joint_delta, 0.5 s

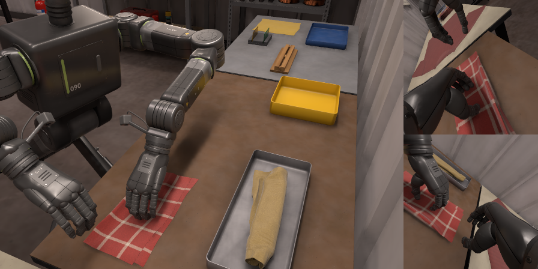R joints 110 86 -97 129 -112 55 -141, 451 -310 97, 13 5 -99, 97 22 14, 38, tips 15 20 124, 21 73 126, 4 73 125, -12 74 122, -28 75 110. L joints 99 6 -99 83 92 -43 0, 473 -159 15, 0 -1 -100, -22 97 -1, 42, tips 14 -18 124, 21 -74 125, 4 -74 125, -12 -74 121, -28 -76 109. Torso joints 200. Base. Camera 898 -500 607, -48 65 -59, 80 59 0

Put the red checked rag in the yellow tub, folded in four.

R500500501500501500499500t500500500i500500500m500500500r499500501l500500500 L496500497500498503499478t500494500i500507500m500507500r500508500l500510500 B500500500
